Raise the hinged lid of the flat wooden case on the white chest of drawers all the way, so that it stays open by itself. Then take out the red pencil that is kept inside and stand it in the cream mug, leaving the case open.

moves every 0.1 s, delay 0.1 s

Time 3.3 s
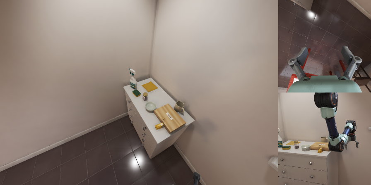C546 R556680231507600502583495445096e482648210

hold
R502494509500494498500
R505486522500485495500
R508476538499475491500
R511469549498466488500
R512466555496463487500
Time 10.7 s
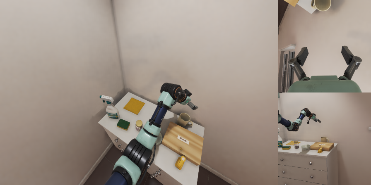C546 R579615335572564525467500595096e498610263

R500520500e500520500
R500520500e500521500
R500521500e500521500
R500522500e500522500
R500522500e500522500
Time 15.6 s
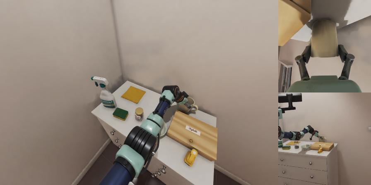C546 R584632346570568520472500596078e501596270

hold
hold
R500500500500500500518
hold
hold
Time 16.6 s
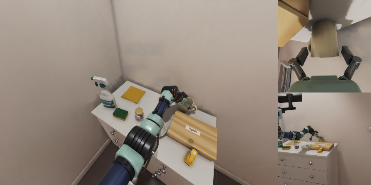C546 R584633346570568520472500596096e501596270

R470478487500495500500
R468478476500491500500
R473482465500488500500
R484491454500486499500
R493497449500485499500
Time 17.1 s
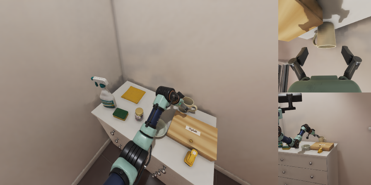C546 R570623336567568530459499591096e494617261

R497501446500485499500
R498502448500485499500
R498502448500485499500
R498502446500484499500
R498502448500485500500
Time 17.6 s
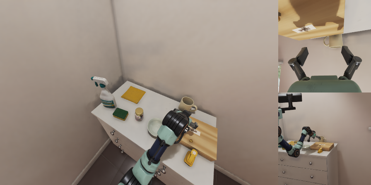C546 R567623309558566549436500577096e493634239

R497502449501485500500
R498502454501486500500
R498501461500488500500
R499500472500492500500
R499500482500495500500
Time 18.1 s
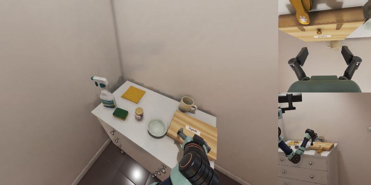C546 R566623284544564562418500558096e493641222

R499501491500497500500
hold
R501500500
hold
hold
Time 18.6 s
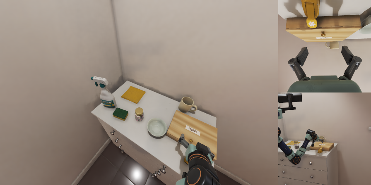C546 R565623279541564565416500554096e493642219

R500502501500500500460
R504510505500500500460
R507519510500500500460
R509522512500500500460
R508520511500500500461
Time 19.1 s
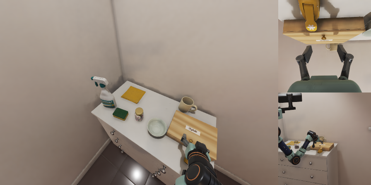C546 R567629282541564565415500553069e492642219

R506515508
R503510505
R501505502
hold
hold
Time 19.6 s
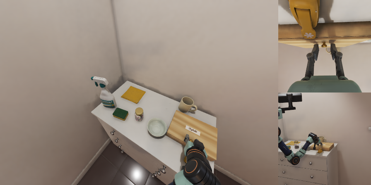C546 R570634285541564565415500553037e491643220

R500500500500500500473
hold
hold
hold
hold
hold
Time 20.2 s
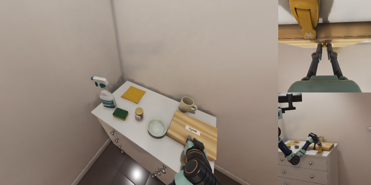C546 R570634285541564565415500553015e491643220

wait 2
R500493501
R501484502
R502474504
R504468506
R506467509
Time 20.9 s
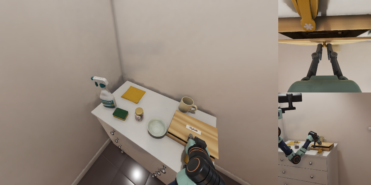C546 R570628286541564565415500553015e494641222

R508468511
R510469514
R511471517498500501500
R512473519495501503500
R513475521492500505500
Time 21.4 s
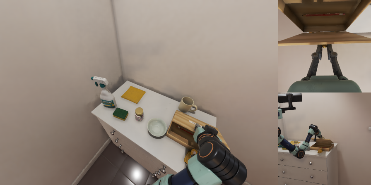C546 R575612293540566564415500553015e506630230

R514478523491500506500
R515481524491500506500
R515484525491500506500
R516487526490500505500
R518489528490500505500
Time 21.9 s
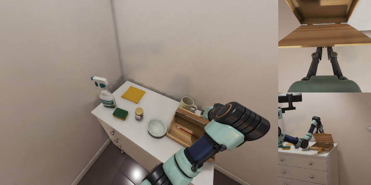C546 R583601305532579552415499553015e518609244

R518493528491501505500
R516496525493501505500
R513499521494500504500
R510501516495500502500
R507501511497500501500
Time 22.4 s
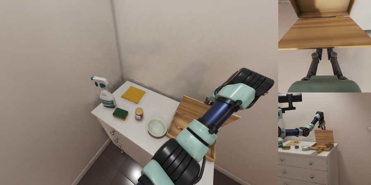C546 R591598319523590538416499554015e524580255

R503501505
R501501502500500500500
hold
hold
R500502500500500500513
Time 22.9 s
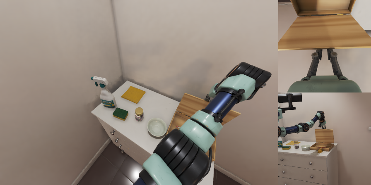C546 R593598322522591535416500554015e524572257

hold
hold
hold
R500498500
R499490500
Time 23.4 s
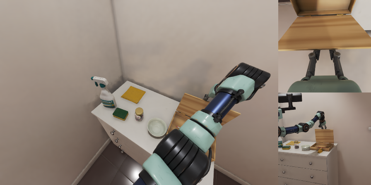C546 R593598322522591535416500554028e524572257

R498481500
R498475498502500499500
R497475495503500498500
R492483486504500498500
R487493479504500498500
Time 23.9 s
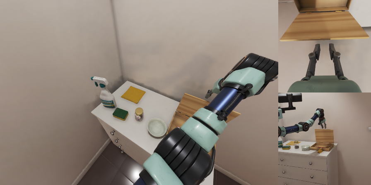C546 R592589321524590537416500554028e524570256

R484506475503500498500
R485515477503500498500
R491524486504500498500
R498529497504500498500
R507522512504500498500
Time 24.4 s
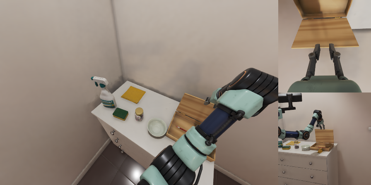C546 R585592310529585544416501554028e523593251

R513511522504500498500
R516504525505500497500
R514502521506500496500
R510503516506500496500
R508502512505500497500
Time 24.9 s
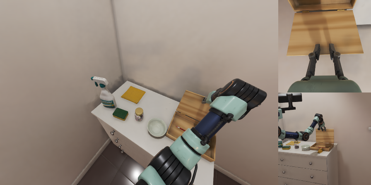C546 R591599320532580551416500554028e521594252

R504501507
hold
R500500501
hold
R499501499499499498500
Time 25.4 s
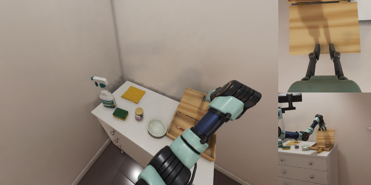C546 R593599323534577554416500554028e521594252

R491505496495496492500
R481511492490492486500
R471518488483489480500
R467521484477486476500
R468522485473485477500
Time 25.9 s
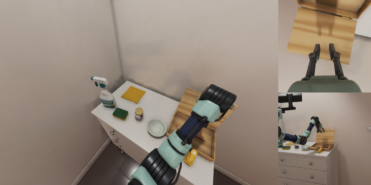C546 R584604319546576545413529540028e515605253

R472522486470486479500
R477522489468486482500
R480523490465485485500
R486522492464486489500
R490521494464486492500
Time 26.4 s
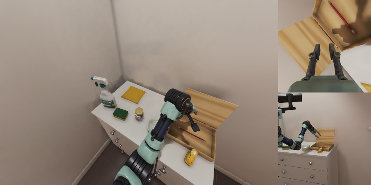C546 R571616312563576517425565487028e499619255

R491521495463486497500
R492521495463486500500
R493521496464486504500
R492521496465486507500
R493518496469488509500
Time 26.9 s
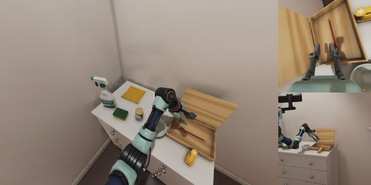C546 R567627310563575483437537432028e493617261

R494515497474490510500
R496511497482493508500
R497507498488495506500
R498503499
R500501500499499502500
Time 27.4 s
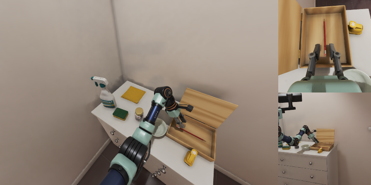C546 R565633308557574464446500416028e494611266

R500501500500500501500
hold
hold
R500511500501500501500
R501522499502500503500
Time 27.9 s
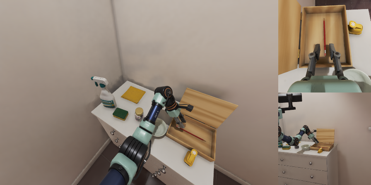C546 R565634309556575464446500416028e494610266

R501525498502500503500
R500522499502500502500
R500516500
R500510500
R500504500
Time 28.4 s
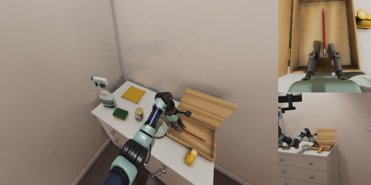C546 R565645308553577466446500416028e494613264

hold
hold
hold
R500500500500500501472
hold
hold
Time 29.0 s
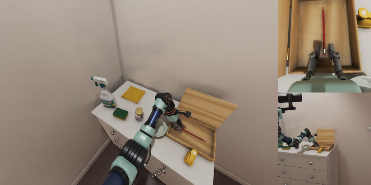C546 R565646308553578466446500416024e494613264

hold
hold
hold
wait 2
R500486501501499498500
R500470502503500496500
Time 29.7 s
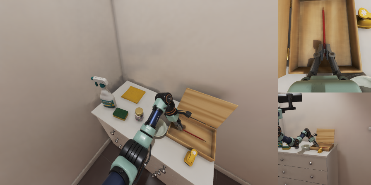C546 R565646308553578466446500416007e494613264

R495456506509506492500
R489450511516514488500
R485452515521519485500
R484458517523522485500
R483462517524523486500
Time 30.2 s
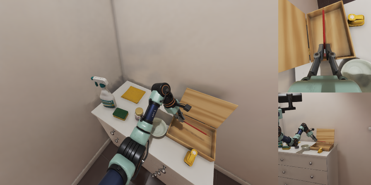C546 R561624312561575474436527428007e491612266

R483463518526522487500
R483464518527522488500
R484466517527521489500
R487469519527521489500
R490473519528520490500
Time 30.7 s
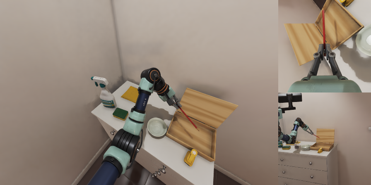C546 R552604322569570482428567481007e486605273

R494478520529520491500
R497484520529519491500
R501487522530519491500
R503489523531518492500
R504491522531517494500
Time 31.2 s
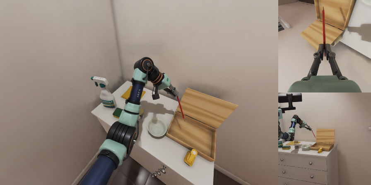C546 R549594333576564490446571544007e483598278

R504492523532517494500
R504493523532516495500
R504492523533516496500
R504493519529513497500
R503494517525511498500
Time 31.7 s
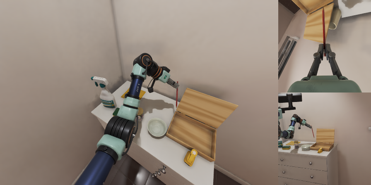C546 R552589345581559500474536589007e482592281

R502496512518508499500
R501497508512505499500
R501499504506502500500
hold
hold
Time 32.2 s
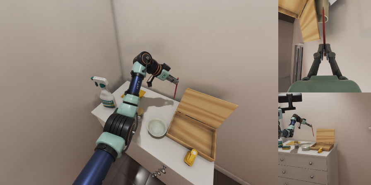C546 R552587350583556506487508599007e482589282

hold
R509503505495497495500
R518505512491493490500
R521506515489492487500
R521508514488492488500
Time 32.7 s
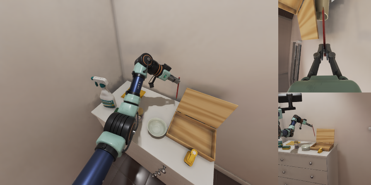C546 R556588353586550506484515597007e483588282

R519517511488492490500
R518525507489491492500
R514533501491492495500
R512535498493494497500
R511536496495496498500
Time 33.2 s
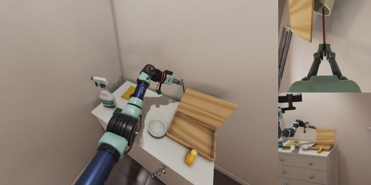C546 R566598357592538510475537589007e486589281

R511535496496497498500
R510530496
R508526496498499499500
R505518497
R503512499499499500500
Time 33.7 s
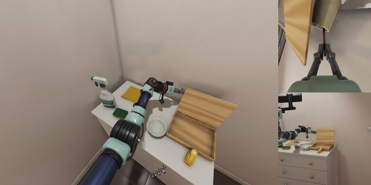C546 R572615355593535512472544585007e488595278

hold
R501501500
R500500500
hold
R500500500500500500513
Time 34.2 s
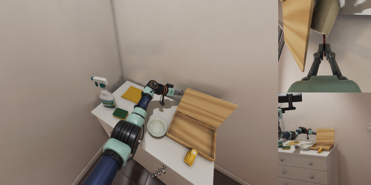C546 R573618355593535512472545585007e488596277

hold
hold
hold
R497499500
R484495499
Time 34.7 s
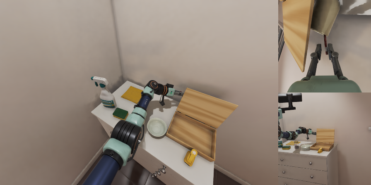C546 R573618355593535512472545585020e488596277

R469491499
R462489498
R468490498
R481494499
R493498500
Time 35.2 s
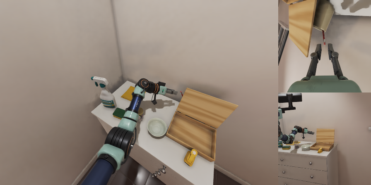C546 R558613354593536513471545585020e480606275

hold
hold
R483487500504503505540
R465474500509506511500
R455468501511508514500
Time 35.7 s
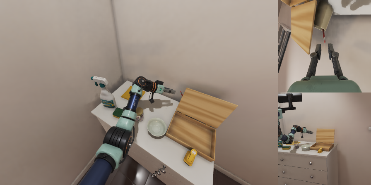C546 R552610354591539512472540587025e478606276

R458470500510509514500
R466474499508508511500
R473480500506506509500
R484489500504504506500
R495495500
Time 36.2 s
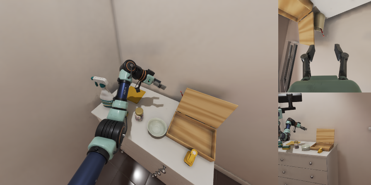C546 R534597354583555509477520595060e472598281

hold
hold
hold
hold
hold
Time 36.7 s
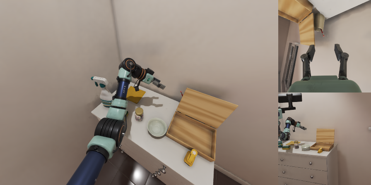C546 R533596354582556508478520595060e472597282

hold
hold
hold
hold
hold
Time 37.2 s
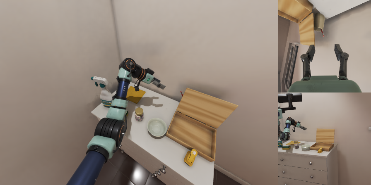C546 R533596354582556508478520595060e472597282

done
